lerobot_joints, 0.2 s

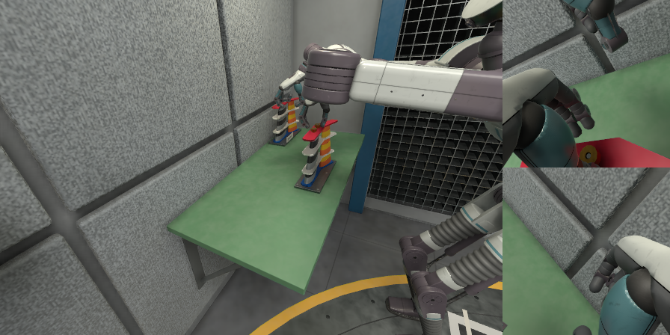R joints 104 65 -65 115 69 -76 38, 712 -298 1124, 0 0 -100, 99 17 -1, 31, tips 24 22 136, 24 94 138, 9 54 93. L joints 125 6 -94 111 63 -98 112, 585 -213 1070, 0 0 -100, -99 -14 0, 46, tips 19 -23 154, 33 -90 155, 9 -89 154. Torso joints 458. Base. Camera 545 826 1422, 29 -82 -49, -95 -29 -8
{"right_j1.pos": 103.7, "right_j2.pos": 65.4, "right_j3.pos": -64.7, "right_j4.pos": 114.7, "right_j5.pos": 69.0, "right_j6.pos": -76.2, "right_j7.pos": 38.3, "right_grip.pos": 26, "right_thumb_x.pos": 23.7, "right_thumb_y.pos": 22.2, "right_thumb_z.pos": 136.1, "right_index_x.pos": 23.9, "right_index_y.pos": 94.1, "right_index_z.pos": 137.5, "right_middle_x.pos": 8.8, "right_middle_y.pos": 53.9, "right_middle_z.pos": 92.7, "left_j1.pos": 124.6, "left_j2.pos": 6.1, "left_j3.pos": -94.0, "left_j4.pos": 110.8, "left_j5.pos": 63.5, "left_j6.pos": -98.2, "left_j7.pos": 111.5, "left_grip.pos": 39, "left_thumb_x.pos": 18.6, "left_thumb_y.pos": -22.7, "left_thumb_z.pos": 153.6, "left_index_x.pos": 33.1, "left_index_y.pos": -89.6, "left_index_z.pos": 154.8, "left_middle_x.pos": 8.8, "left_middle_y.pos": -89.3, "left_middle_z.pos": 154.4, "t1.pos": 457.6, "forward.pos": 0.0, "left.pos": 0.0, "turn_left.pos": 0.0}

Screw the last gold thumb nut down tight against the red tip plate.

{"right_j1.pos": 103.7, "right_j2.pos": 65.3, "right_j3.pos": -64.8, "right_j4.pos": 114.6, "right_j5.pos": 69.0, "right_j6.pos": -76.2, "right_j7.pos": 38.3, "right_grip.pos": 26, "right_thumb_x.pos": 23.7, "right_thumb_y.pos": 22.2, "right_thumb_z.pos": 136.0, "right_index_x.pos": 23.9, "right_index_y.pos": 94.0, "right_index_z.pos": 137.5, "right_middle_x.pos": 8.8, "right_middle_y.pos": 54.0, "right_middle_z.pos": 92.8, "left_j1.pos": 124.5, "left_j2.pos": 6.0, "left_j3.pos": -94.0, "left_j4.pos": 110.5, "left_j5.pos": 63.6, "left_j6.pos": -98.7, "left_j7.pos": 112.2, "left_grip.pos": 26, "left_thumb_x.pos": 20.1, "left_thumb_y.pos": -28.7, "left_thumb_z.pos": 152.6, "left_index_x.pos": 34.1, "left_index_y.pos": -87.1, "left_index_z.pos": 154.8, "left_middle_x.pos": 8.8, "left_middle_y.pos": -87.3, "left_middle_z.pos": 154.4, "t1.pos": 457.6, "forward.pos": 0.1, "left.pos": 0.0, "turn_left.pos": 0.0}
